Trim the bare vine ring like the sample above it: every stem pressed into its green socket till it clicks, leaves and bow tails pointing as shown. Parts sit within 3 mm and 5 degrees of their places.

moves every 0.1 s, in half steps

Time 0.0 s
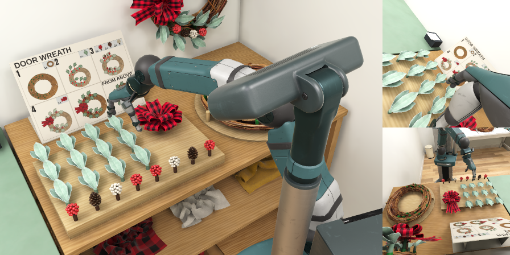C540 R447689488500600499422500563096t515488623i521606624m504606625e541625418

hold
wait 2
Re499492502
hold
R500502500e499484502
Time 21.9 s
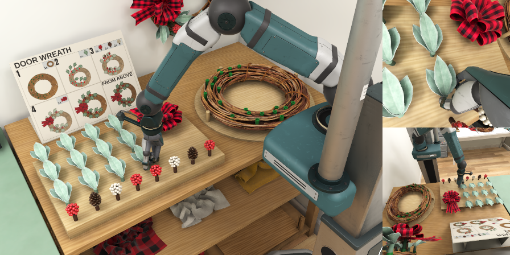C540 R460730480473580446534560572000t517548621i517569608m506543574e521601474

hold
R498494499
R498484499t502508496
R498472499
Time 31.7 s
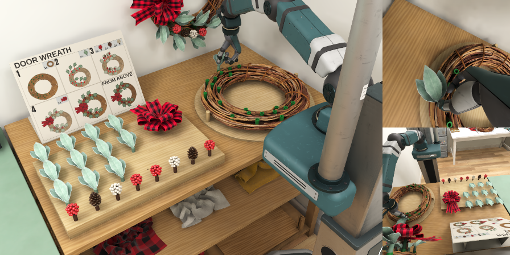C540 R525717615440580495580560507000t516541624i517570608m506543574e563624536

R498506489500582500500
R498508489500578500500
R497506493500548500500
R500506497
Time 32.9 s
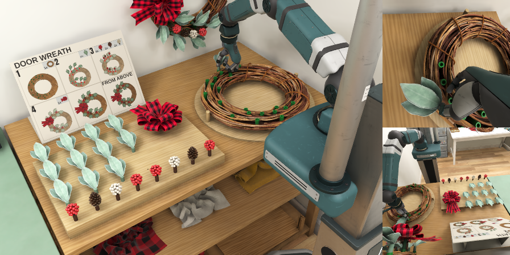C540 R525722614445579527572561467006t512536622i517570608m506543574e561622534

R493506503t503491502
R494488501t504475502i501496499m500500499
R494474498m500500498
R497464490t502482500m500500498
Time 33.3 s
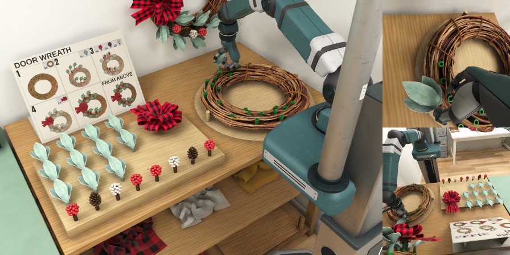C540 R524720614446580526572560466022t515518624i518567607m506544573e561620534

R499460492t500496498i500497499m500500498
R501462496t500493496i499501501m500500502
R501460498t500500490
R500458497t501504484
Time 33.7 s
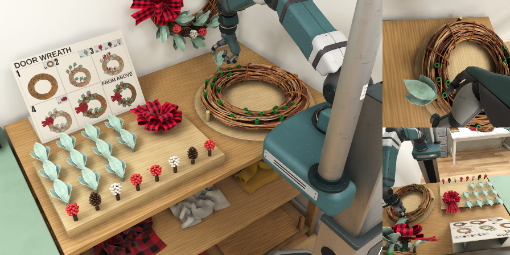C540 R524711613446580526572560466029t516510620i517566608m506543574e562614531

R497460493500498500500t501509486
R493466490500496500500t501509492
R485478479500490500500t501508498
R478488469498486499500t500504500
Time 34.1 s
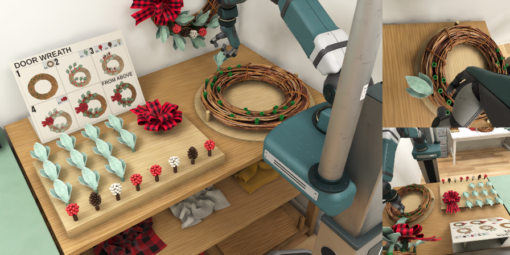C540 R523704610444580524573561469019t517521607i517567608m506543574e562608529

R474494464498484499500t500504500
R474496461500484500500t500504500
R470500456500482500500t500506498i501493498m500500499
R464500447500478500500t501512495i502487494m500500497
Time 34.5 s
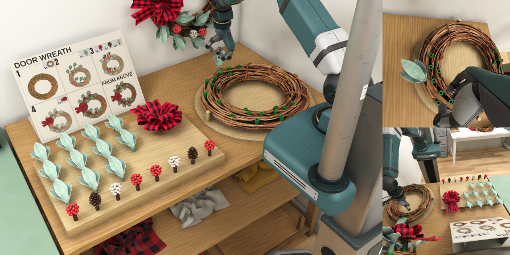C540 R516703601442580517577560478013t517527607i517566608m506543574e559603525

R452500430500472500500t501500500i500501500m500500501
R441500415500464500500t500497501m500500501
R435500406500460500500
R433500402498460499500
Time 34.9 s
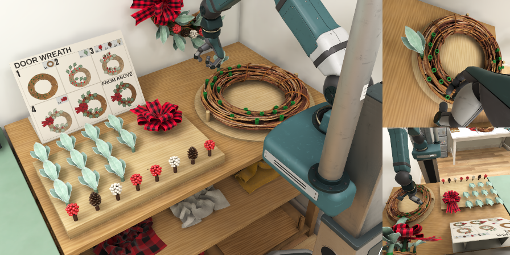C540 R504703582440580502580560499012t517528606i518566607m506543574e554596516

R431500401498460499500
R431500401500458500500
R431500401500458500500
R431500401500458500500
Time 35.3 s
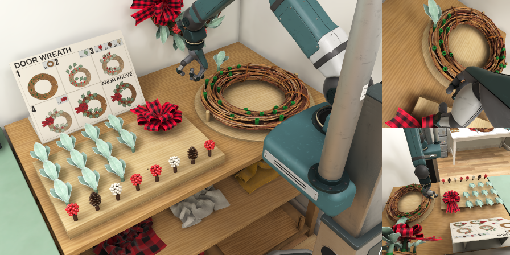C540 R489703560442580483576560523013t517527606i517567608m506543574e547591507

R430500402500458500500
R430500402498460499500
R428500401500460500500
R430500402500458500500
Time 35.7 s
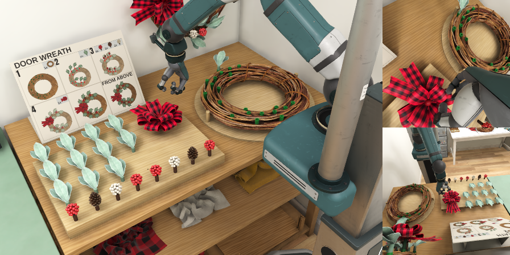C540 R473703537450580466566560546013t517527606i517567608m506543574e539591497

R430500400500458500500
R428500401500460500500
R430500405500462500500
R437502410500464500500
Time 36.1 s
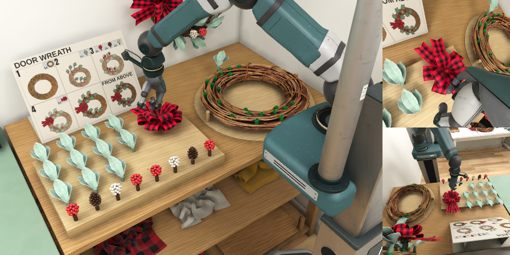C540 R458703515464580452549560563013t517527606i517567608m506543574e531593488

R446508424500468500500
R458516442500476500500
R473528466500486500500
R489534485502492501500
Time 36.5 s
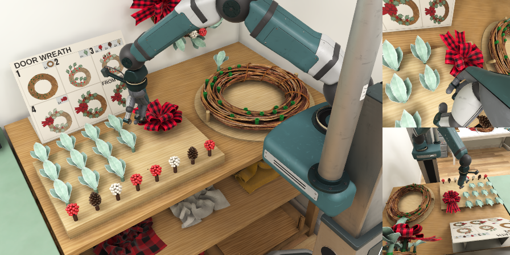C540 R449707501474580446536560571013t517527606i517567608m506543574e525599483

R498522496
hold
hold
hold
hold
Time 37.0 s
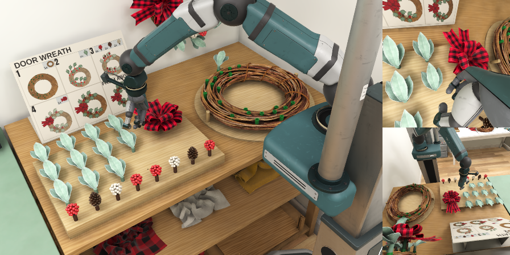C540 R448710501474580446535560572013t517527606i517567608m506543574e524600482

R500500500500500500500t501514504
Rt501515504
Rt501514504
Rt500507504
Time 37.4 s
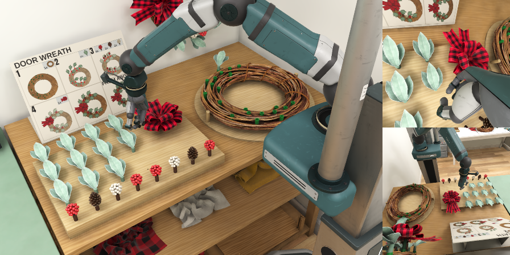C540 R448710501474580446535560572000t518541611i517567608m506543574e524600482

Rt500502504
Rt499500504
Rt499498504
Rt499498504
Rt500497504
Rt500497503
Rt500497503
Rt499497503
R502504501
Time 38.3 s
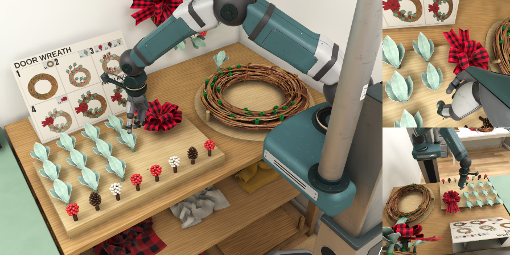C540 R448710501474580446535560572004t516536621i517567608m506543574e524600482

R502520501t499498502
R500540500t499498501
R500552500t500498501
R500556500t500498501
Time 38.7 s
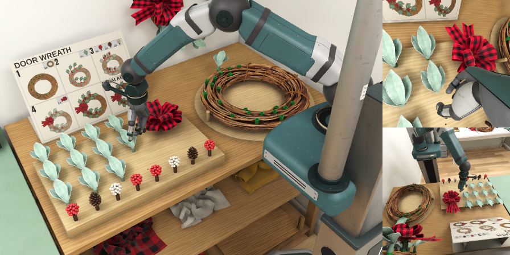C540 R448719501474580446535560572006t516534623i517567608m506543574e522604483

R502556501500502500500
R502552501
R499540502t499499501
R494526501
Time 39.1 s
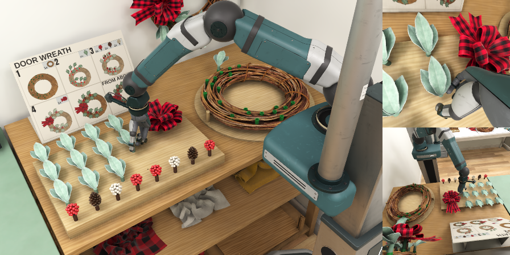C540 R448729501474580446535560572008t515533624i517567608m506543574e519612484

R492514501t500499501
R487504501
R490500500
hold
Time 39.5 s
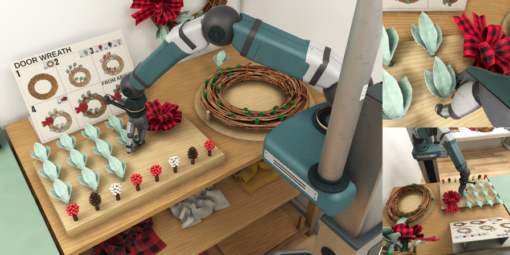C540 R446730501474580446535560572008t516532625i517567608m506543574e517614485

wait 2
Rt500488500
Rt500503500
Rt502521495
hold
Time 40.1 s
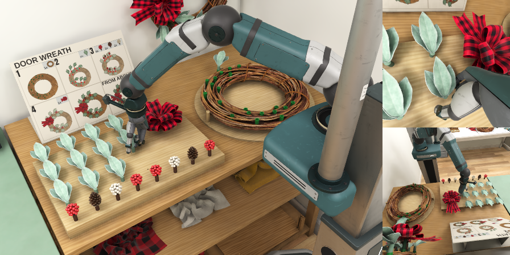C540 R446730501474580446535560572006t516534624i517567608m506543574e517614485

hold
Rt501507498
Rt502511495
Rt501511495
Rt502510495
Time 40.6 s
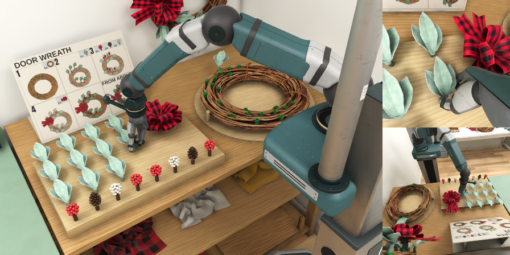C540 R446730501474580446535560572000t516547621i517568608m506543574e517614484

R500500503
hold
hold
R502492501
R500484500
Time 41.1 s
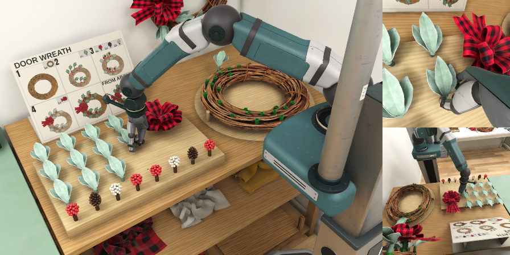C540 R446730501474580446535560572000t517548621i517569608m506543574e518614484

R500470500
R500458500
R502458501t501504498
R500464497t501505497
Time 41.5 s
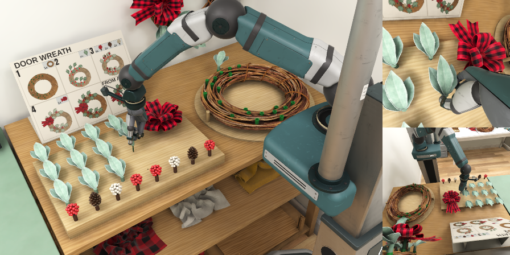C540 R446721501473580446535560572000t517549620i517570608m506543574e519609484

R500456497
R501450498t501505497
R500452500
R500458500t502506497
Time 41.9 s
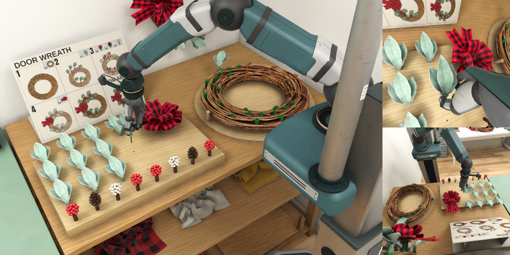C540 R446712500473580446535560572000t518548620i517570608m506543574e522603483

R502448504
R507436510500500500500
R522444531500502500500
R535462550500504500500
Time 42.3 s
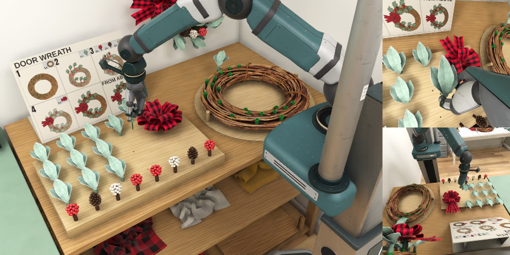C540 R449699505473580446536560571000t519548620i517570608m506543574e527596483

R541478562500504500500
R545488567500506500500
R553496578500506500500
R560500588500506500500
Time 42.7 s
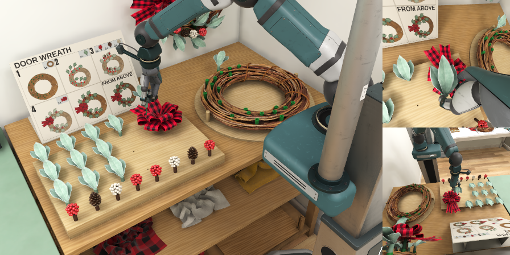C540 R460697521470580448539560570000t519549620i517570608m506543574e533592489

R566500597500508500500
R570500600500508500500
R571500603500508500500
R569500602500508500500
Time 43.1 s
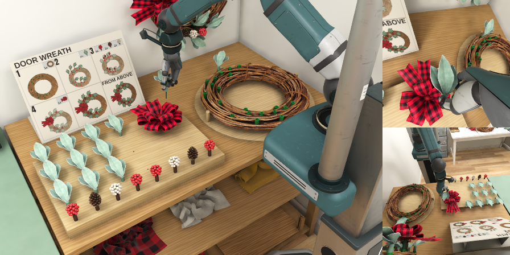C540 R475697544467580450543560567000t519549620i517570608m506543574e541591499

R569500602500508500500
R569500602500508500500
R571500603500508500500
R571500603500508500500
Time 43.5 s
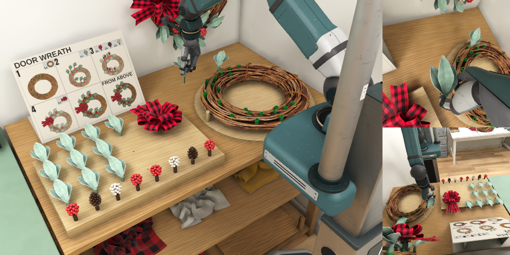C540 R491697566464580452547560564000t519549620i517570608m506543574e548594510

R571500603500510500500
R569500602500508500500
R564502593500508500500
R556510583502508501500
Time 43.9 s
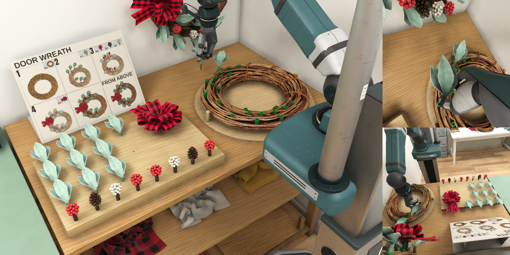C540 R505697588461580454552560561000t519549620i517570608m506543574e554601521

R541534562
R528556543502502501500
R515560523500502500500
R504548508
